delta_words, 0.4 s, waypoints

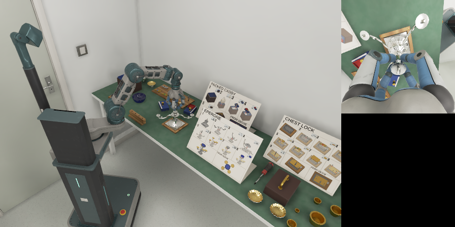R 35 1032 1398, 0 100 0, -97 0 25, 22, tips 0 -20 156, 21 0 157, 0 21 157, -21 0 157. Base. Camera 2001, 0 62 79, 100 0 0

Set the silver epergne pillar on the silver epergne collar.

R right 1 down 3 tipaway 0 close 15t500528483i458500468m500458468r543500466 B500500500
